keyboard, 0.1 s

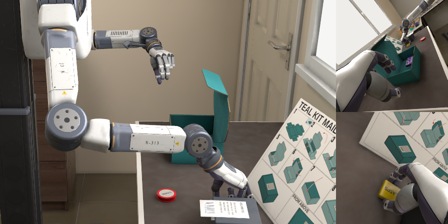R 189 704 1191, -1 100 0, 99 1 11, 40, tips 15 19 124, 24 74 125, 6 74 125, -10 40 61, -21 39 55. L -4 551 1835, 20 85 -49, -31 53 79, 43, tips 15 -18 125, 23 -76 125, 6 -76 126, -10 -40 66, -21 -39 59. Base. Camera 720, 1 35 94, 100 -3 0

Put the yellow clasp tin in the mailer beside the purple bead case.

R> r8 x15 ring 0 0 -2 little 0 1 -2
